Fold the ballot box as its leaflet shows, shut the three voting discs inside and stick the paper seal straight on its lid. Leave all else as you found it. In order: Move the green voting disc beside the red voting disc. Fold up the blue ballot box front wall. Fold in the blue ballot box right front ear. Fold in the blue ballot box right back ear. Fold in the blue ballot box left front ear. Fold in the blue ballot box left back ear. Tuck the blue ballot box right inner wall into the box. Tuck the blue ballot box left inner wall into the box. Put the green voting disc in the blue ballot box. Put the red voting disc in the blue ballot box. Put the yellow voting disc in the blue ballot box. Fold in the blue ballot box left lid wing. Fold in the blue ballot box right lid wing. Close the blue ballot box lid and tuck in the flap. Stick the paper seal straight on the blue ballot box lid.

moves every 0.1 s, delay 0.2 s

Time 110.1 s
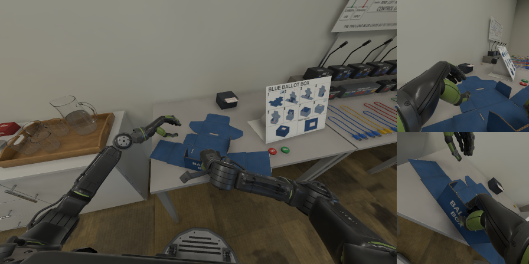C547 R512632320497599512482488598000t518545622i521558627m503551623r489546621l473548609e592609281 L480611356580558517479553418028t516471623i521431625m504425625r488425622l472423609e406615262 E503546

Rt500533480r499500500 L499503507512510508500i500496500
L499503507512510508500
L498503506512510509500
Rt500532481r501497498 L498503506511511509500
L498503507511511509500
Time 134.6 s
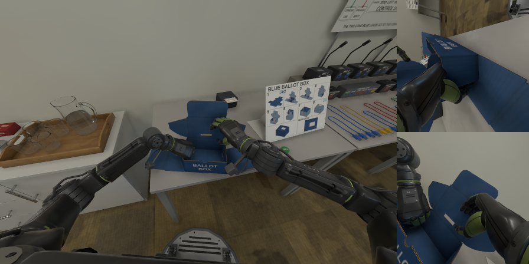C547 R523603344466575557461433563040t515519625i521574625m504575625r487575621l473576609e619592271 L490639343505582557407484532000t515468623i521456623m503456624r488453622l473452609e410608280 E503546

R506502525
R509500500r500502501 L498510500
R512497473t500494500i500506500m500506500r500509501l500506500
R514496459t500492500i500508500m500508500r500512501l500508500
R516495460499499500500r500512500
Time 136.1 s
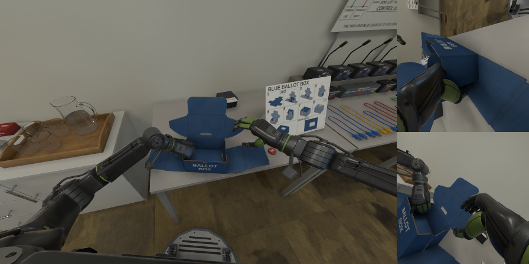C547 R546598333452575545445434551056t515511625i521582625m504583625r488583622l473585609e637564250 L490639343505582557407484532000t515468623i521456624m503456624r488453622l473452609e410608280 E503546

R510497498499495500500
R509498497499494500500
R509497498499494499500
R510497498500494499500
R518498496501491499500
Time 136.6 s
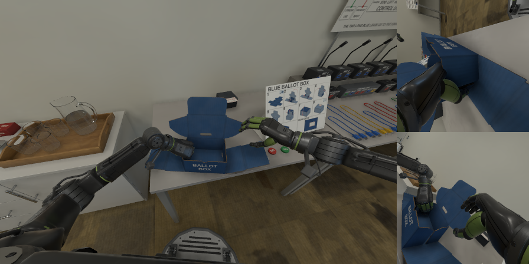C547 R552596331447576539439434545056t515511625i521582625m504583625r488583622l473585609e638552248 L490639343505582557407484532000t515468623i521456624m503456624r488453622l473452609e410608280 E503546

R530499494501486499500
R540505494504483499500e502506494
R544514496507483499500e501513499 Le500503496
R546519498509484500500e500512507
R546519499510484500500
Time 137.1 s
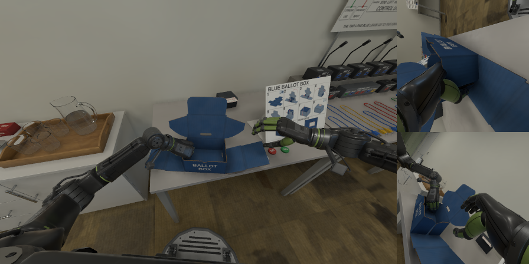C547 R567597328441575530430434527056t515511625i521582625m504583625r488583622l473585609e639553245 L490639343505582557407484532000t515468623i521456624m503456624r488453622l473452609e410608280 E503546

R545518499510484500500
R543518499510485500500
R535524502509487500500
R523532506506490500500
R508541510503494500500
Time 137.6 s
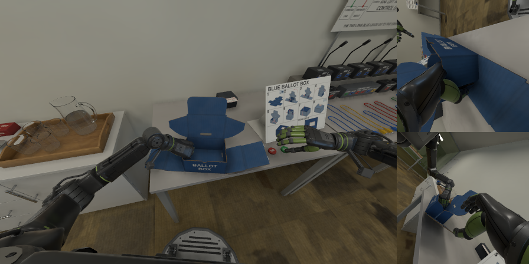C547 R591607327433569525427431494056t515511625i521582625m504583625r488583622l473585609e636557257 L490639343505582557407484532000t515468623i521456624m503456624r488453622l473452609e410608280 E503546

R497547512502498500500
R490546509
R487540505
R490525502
R495510501
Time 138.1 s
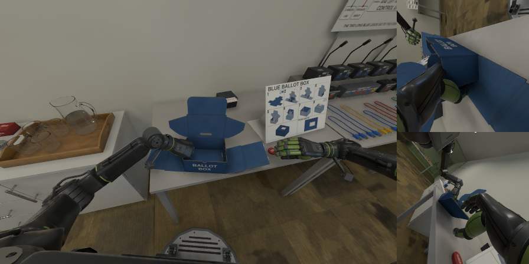C547 R594627330430568522429431485056t515511625i521582625m504583625r488583622l473585609e629568270 L490639343505582556407484532000t515468623i521456624m503456624r488453622l473452609e410608280 E503546

hold
hold
R490499502
R481499505e499496504
R477499506500499500500e497495506
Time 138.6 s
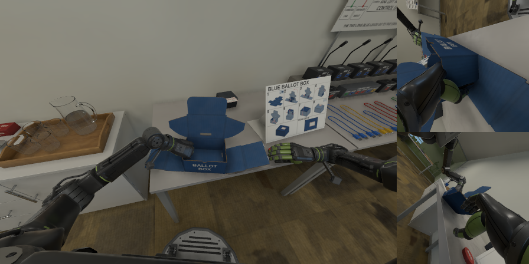C547 R591634331430568523428432486056t515511625i521582625m504583625r488583622l473585609e627571272 L490639343505582557407484532000t515468623i521456624m503456624r488453622l473452609e410608280 E503546

R477498506
R477494505
R478489505
R479485504
R478482504t500499500i500502501m500501500r500501500l500501500
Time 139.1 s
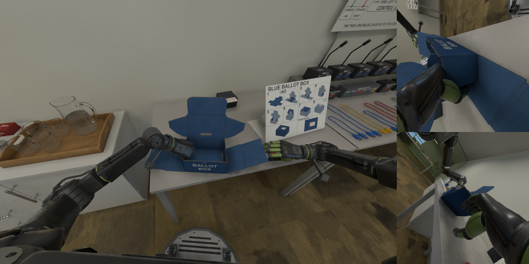C547 R580633333430568522429432485056t515511625i521582625m504583625r488583622l473585609e626569274 L490639343505582556407484532000t515468623i521456624m503456624r488453622l473452609e410608280 E503546

R477480503500499501500
R475479502i500501500l500501500
R474479502500499502500
R473479502t500497500i500502500m500502500r500502500l500501500
R471483502500500502500m500503500
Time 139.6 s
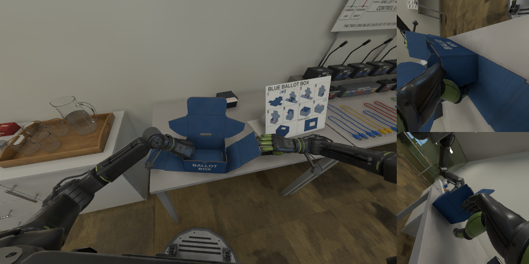C547 R567623335429567522429431484058t515511625i521584626m504583625r488584622l473586609e627564273 L490639343505582556407484532000t515468623i521456624m503456624r488453622l473452609e410608280 E503546

R470486502500500502500t500498500e497494506
R469489501m501503500l500501500
R467491502t500498500i500501500m501504500r500502500
R466492502500501498500l500502500
R466494502499501494500t500496500i500504500m500504500r500504500l500504499
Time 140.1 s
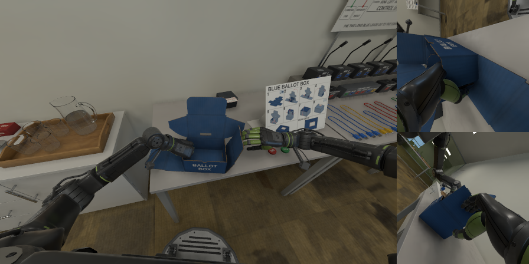C547 R551615336427565521431429484062t515508625i521586626m504586625r488586622l472587609e626561275 L490639343505582556407484532000t515468623i521456624m503456624r488453622l473452609e410608280 E503546

R466500501499503489500i499505500m499502500
R468506501499504486500t500496500i499509499m499503500r500504500l500504499
R476509501499503487500i500508499
R485509501500503490500i500506499
R489510500500503491500i500504500
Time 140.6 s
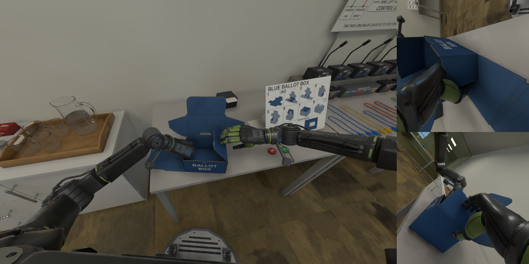C547 R536615336438575523422439487070t515504625i521589626m504590625r488590622l472592608e623557280 L490639343505582557407484532000t515468623i521456624m503456624r488453622l473452609e410608280 E503546

R490509501499503491500i501500500r500499500l500499500
R491509501499502491500t500505500i500494501m500498500
R493509501499502491500t500511500i500490501m500497500
R494509500500502491500t501517500i500488501m500495500
R495509501500503491500t501518499i500487500m500494500r500494500l500495502
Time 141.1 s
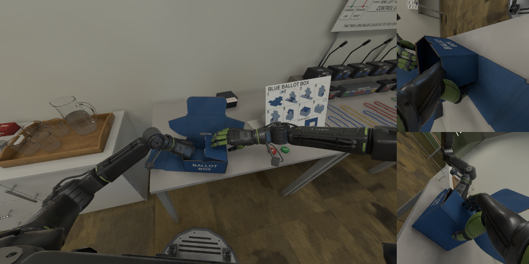C547 R530621337455586525411455492072t515505625i521593625m504591625r488591622l473592608e619551285 L490639343505582557407484532000t515468623i521456624m503456624r488453622l473452609e410608280 E503546

R495509500499503490500t501509500i500493500m500497500l500494502
R493510500499502490500t501502500i500499500m500501500
R493516500499502489500t501501500
R493521501499503488500
R494525500498503487500t501507500i502493501m500497500r500496500l500496500
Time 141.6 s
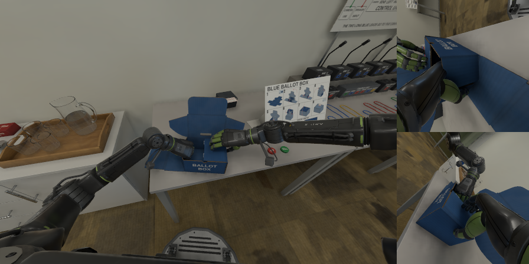C547 R529623337469591527405469496064t515509625i519588625m504587625r488585622l473587610e613543289 L490639344505582557407483532000t515468623i521456624m503456624r488453622l473452609e410608281 E503546

R497514501499502490500
R499513500500502491500t501509500i500498500
R499512500500502492500t501509500i500498500m500498500r500498500
R499508500i500497500m500498500r500498500l500499500
Rt501509499i500495500m500497500r500497500l500498500
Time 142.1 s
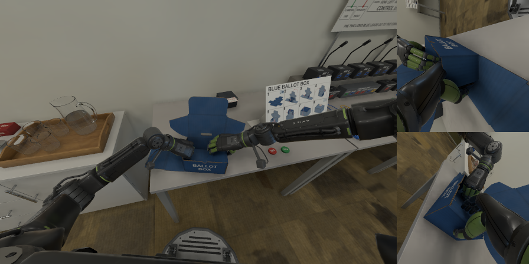C547 R529631337487595527401486501059t515510625i521584626m504584625r488581622l473583610e604537295 L490639343505582557406483531000t515468623i521456624m503456624r488453622l473452609e410608280 E503546

Rt501510499i500495500m500497500l500497500
Rt501512499i500494500m500496500r500497500
Rt502512499i500493500m500496500r500497500l500497500
Rt502513498i500493499r500497500 L498508500
Rt502509499i500496499 L498506500500501500500
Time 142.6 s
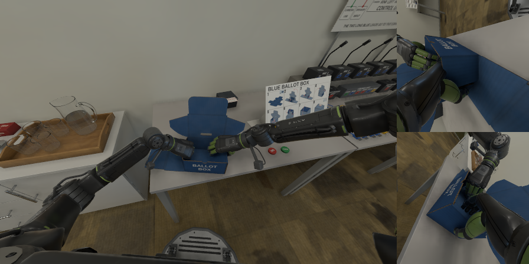C547 R530633337490596527401489502052t515513624i521581626m504580625r488578622l473580610e603537295 L490639343505582557406484531000t515468623i521456624m503456624r488453622l473452609e410608280 E503546

Rt501506500i500498500m500501500 L498504500499501500500
Rt501503500i500501500 L498503500499500499500
Rt500502500 L499502500499500499500
Rm500501500 L499502500
Rt500502500
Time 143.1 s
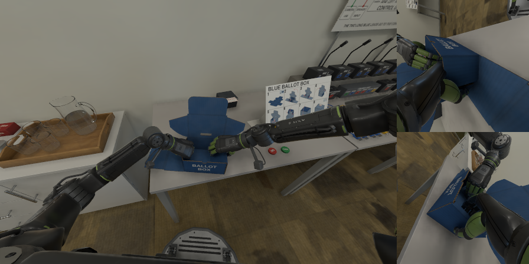C547 R530633337490596527401489502050t516514624i521579625m504579625r488575622l473578610e604537295 L490639343505583555406484532000t515467623i521456624m503456624r488453622l473452609e411608280 E503546

Rt500502500
Rt500501500
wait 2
R500503499500501498500t500505500 L499502499t505463481m502509494
R502506499500501496500t501517498i500494500m500497499 L499501499t505464483i497519490m502508495
R503508499499501495500t502529494i500487498m500493498 L499500499t505465483i497518490
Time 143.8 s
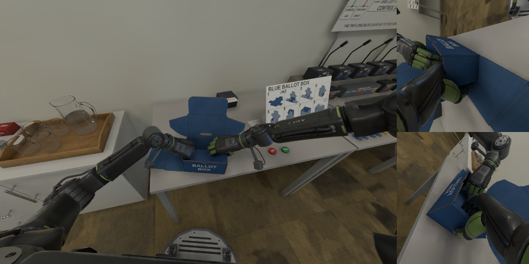C547 R530633337490596527401489502052t515512624i521580625m504579625r488575622l473578610e604537295 L490639343505583555406485532000t515467623i521455624m503456624r488453622l473452609e411608280 E503546

R503507499499501495500t503529493i500486498 L499499498t505466484
R502505499t503526493i500483497m500491499r500495500l500495500 Lt504467484i497518490
R501502499500500500500t502518495i500484497m500491499r500493500l500492500 Lt503467485m501506496
R502500499t501514496i500485496m500491499r500492500l500492500 L502500498t502468485m501505497
R502499499500500502500t501514496i499488497m500492499r500493500l500493500
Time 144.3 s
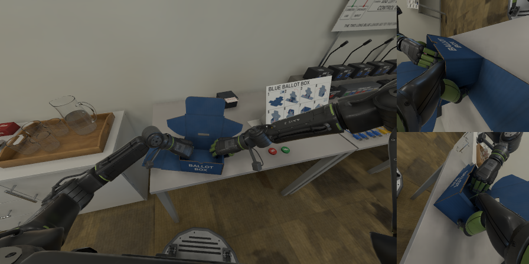C547 R532636336497597526400496504011t517539620i521563623m504568623r488571622l473573610e600535296 L490639343505583555406485532000t517467623i521454624m505457623r488453622l473452609e410607280 E503546

R502499499t501515495i499489497m501493500r500494500l500494500
R503499499501499502500t501512496r500495500l500495500
R503499499t502514494i500485495m500495499
R504499500500500501500t501511495i500487495m500496498
R504499500500500501500t500508498i500487496m500495499r500496500l500496500
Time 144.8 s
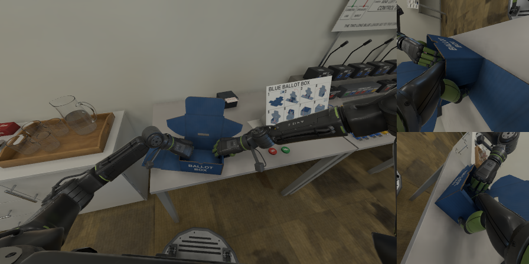C547 R533636336494596527400493503004t516542620i520561624m505562624r488563622l473565610e603537295 L490639343505583555406485532000t517467623i521454624m507457624r488453622l473452609e410607280 E503546

R503499500
R502499499500499501500m500494498
Rt501514495i499486495m500494498r500495498
Rt502517493i499485494m500493497r500494498
Rt502520491i499483493m500492496
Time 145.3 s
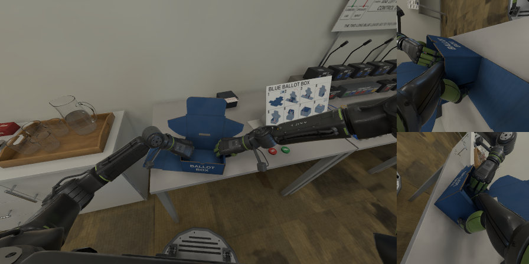C547 R534636336492596526400491502004t516541622i521560624m504560624r487560622l473561610e605538294 L490639343505583555406485532000t516467623i521454624m507456624r488453622l473452609e410607280 E503546

Rt502523488i500481491m501491495r501494498
Rt503526486i500480491m501490495
Rt503528486i499478490m501488495r501493497l500497499
hold
Ri497478490
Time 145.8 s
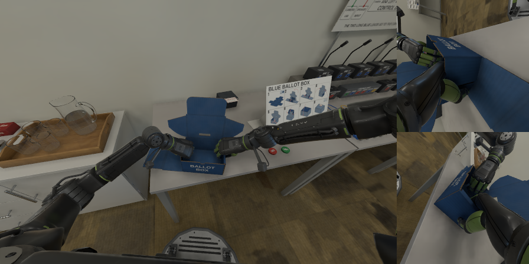C547 R534636336492596526400492502003t517541622i523559624m505559624r488559622l473560610e605538294 L490639343505583555406485532000t516467623i521454624m507456624r488453622l473452609e410607280 E503546

Rt503528485m500488494 Lt502469486i497518490m498507496
R501500500500501500500
hold
hold
hold
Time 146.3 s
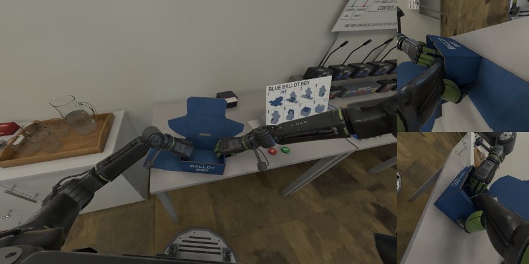C547 R534636336493596526400492502003t517541622i524558624m504558624r487558622l473559609e605538294 L490639343505583555406485532000t516467623i521454624m506456624r488453622l473452609e411607280 E503546

Rt501528486i495478490l501498500
R501501499e505505498
Re508510497
Re508510497
R502501499i496478489m501488493l502498499e507509497
Re508510496
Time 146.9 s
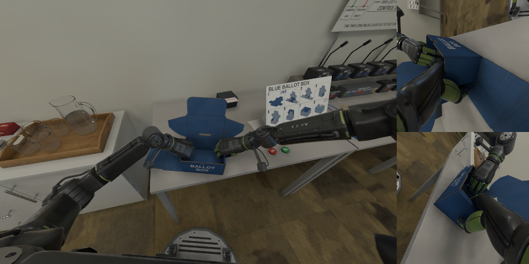C547 R534636336492596526400492502003t517540622i524558625m504558624r487558622l473559609e607540293 L490639343505583555407485532000t516467623i521454624m506456624r488453622l473452609e411608280 E503546

Re508511496
Rt501528486l501499499e508512496
Re508514496
R502501500500501499500e509515495
Rt501527486m501487492l501501500e511517493
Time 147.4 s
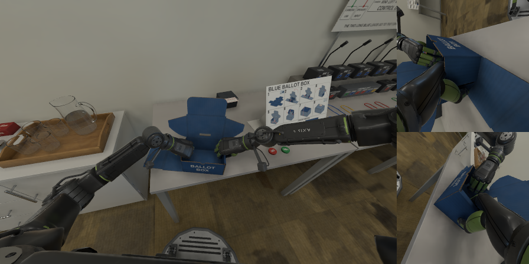C547 R534636336492596526400491502003t516540622i522558625m504558624r487558622l474559609e610544292 L490639343505583555407485532000t516467623i521454624m506456624r488453622l473452609e411608280 E503546

Re512520492
Re512522491
Rl498500500e509521493
hold
hold
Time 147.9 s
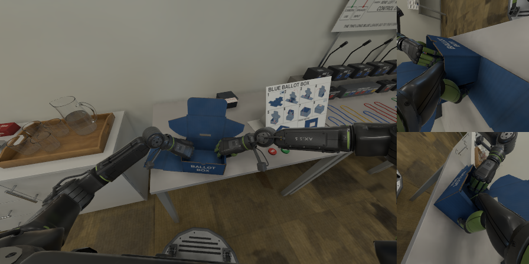C547 R534636336493596526400492502003t516540622i522558624m503558623r487558622l474560609e616554288 L490639343505583555407485532000t516467623i521455624m506456624r488453622l473452609e410608280 E503546

hold
R501502500t500524489i497481491l500499500
R502504499500500504500t499517493i497485493m502489493r501495498
R502507499500501507500t499512496i500489496m502491495r501496498
R503509500499501508500t501509497i503494498m502493496
R503511499498501508500t501508498m500495498r501497499
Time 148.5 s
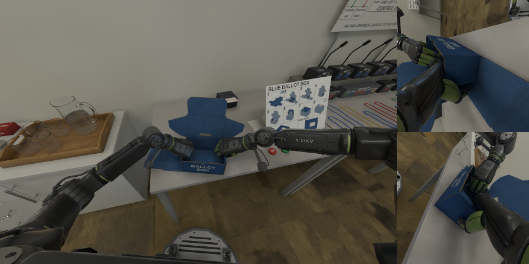C547 R534636336489596526401488502003t514540622i517558624m504558623r488558622l472559609e618559286 L490639343505583555407485532000t516467623i521455624m506456624r488453622l473452609e411608280 E503546

R502512498497501505500t501507498m500496499r500499499
R502513498497501502500t502510497i501496499m500499501r500499500l500499500
R501511499497500501500t503509497m500499501
R501510499497500501500t503508497r500499500
R500511499496501500500t503507498i500496499r500498499
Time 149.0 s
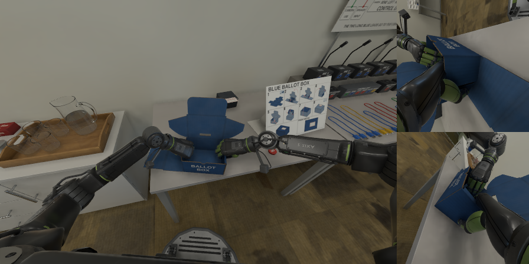C547 R534638336481595524402480504005t513538623i520558624m504558623r488559621l472561609e620566283 L490639343505583555407485532000t516467623i521455624m506456624r488453622l473452609e411608280 E503546

R500512498496501500500t503506498m500498499
R500512498i500497499
R500512498m500499500r500499500l500499500
R501513498
R501513498
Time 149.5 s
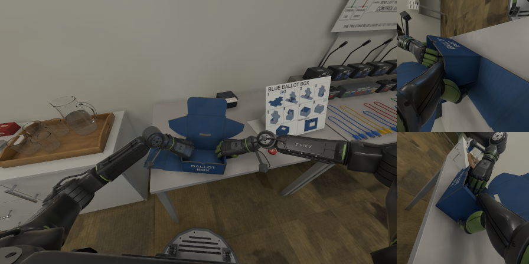C547 R534640337481596521402480504006t514537623i521557624m504558624r488558621l472561609e619567284 L490639343505583555407485532000t516467623i521455624m506456624r488453622l473452609e411608280 E503546

R500514498t502507498
hold
hold
R500512497499500498500t503517494i499493498m500497499r500498499l501498500 L500500499t502484495i499509496m499505497
R500509497499500495500t505530486i499486494m500493497r500496499l501497499 L499499498t499500500i500501500m500501500
R500507496499500494500t506535481i499482492m500492496r500495498 Lt500502500i499498500m501498500r500498500l500498500
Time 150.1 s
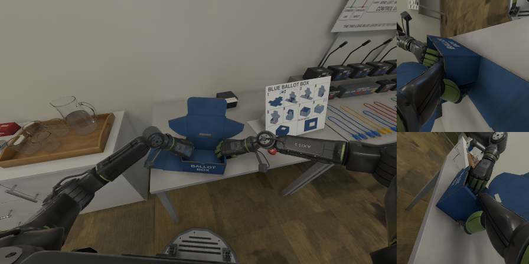C547 R534640337482596521402481504005t514537623i521557624m504558624r488558621l472561609e618566285 L490639343505583555407485532000t516468623i522454624m506456624r488453622l473452609e411608280 E503546

R500505496500501493500t507535480i499480491m501490495 Lt500503499i499495500m501495500r500495500l500495500
R499502496501501493500r501494498 L500499499t500507500i500484501m502482502r500484500l499488500
R500500496502500493500t506534481i498479490m501489495 Lt500513500i501475500m501479501r500480500l499480500
R500500498502500494500i498478490 Lt500508501i500480501m499486500l500483500
R500501499501501496500i498477489 Lt500500501i500490501m497491500r500491500
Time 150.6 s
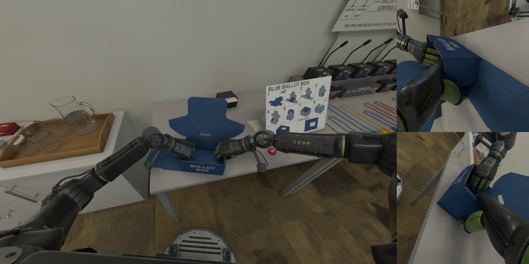C547 R534640335491597522401490503003t515541622i521559625m505558625r488557621l473559609e616559287 L490639342505584555407485532021t515477624i522441625m508441626r488439622l472440610e410608279 E503546

R500501500 Lt500495500m497495500l501496500
Li499500500l500498500
Lm499498500
hold
hold
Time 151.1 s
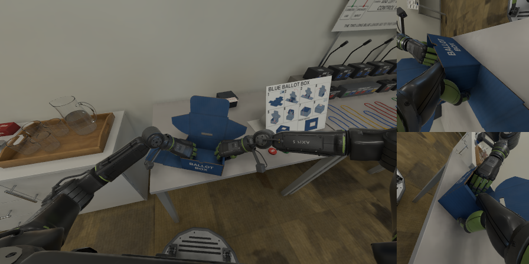C547 R534640335493597522400492504003t517541622i524559625m505558625r488556621l473559608e615557288 L490639342505583555407485532030t515476624i521431625m505431625r488430622l473428610e410608279 E503546

hold
Rt502533481i495476489 L500486496t500505500i500495500m500495500r500495500l500495500
L499473493
L499467493
L499468493
L500469493
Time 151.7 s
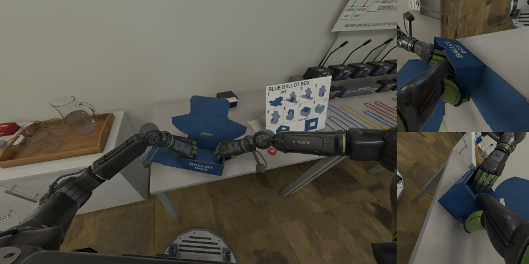C547 R534640335493597522400492504003t517541622i524559625m505558625r488556621l473559608e615557288 L490632340505583555407485532039t515480624i521427625m504426625r488426622l472424610e409606280 E503546

L498469493499500499500t500506500i500494500m500494500r500494500l500494500
Rt501533481i496475488 L490474493497499495500t500508500i500492500m500492500r500492500l500492500
L482479493495498491500
L475483493493497488500
L472485494492497486500
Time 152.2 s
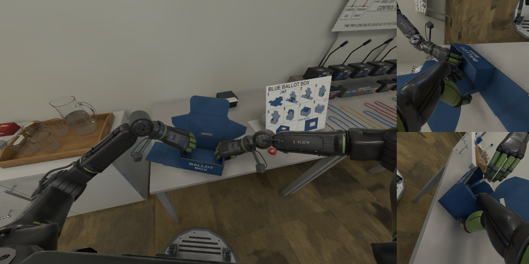C547 R534640335493597522400492504003t516541622i522559625m505558625r488556621l473559608e615557288 L487617337509584553406490532052t515486624i521420625m504420625r488419622l472417610e406601283 E503546

L470487494492497485500
L470487494491497485500
L471487493491497485500
R502501501 L471488494492497486500
R506500500500499499500 L466495500491500486500
